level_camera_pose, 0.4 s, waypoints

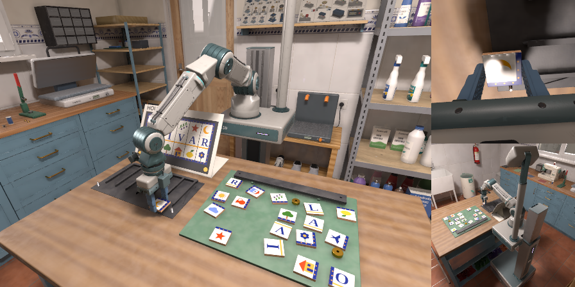R -200 496 606, 0 100 -1, 45 1 89, 49. Base. Camera 531, -1 43 90, 100 3 0
R450624401500600499545501589049 B500500500

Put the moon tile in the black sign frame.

R450626402500600499545501589039
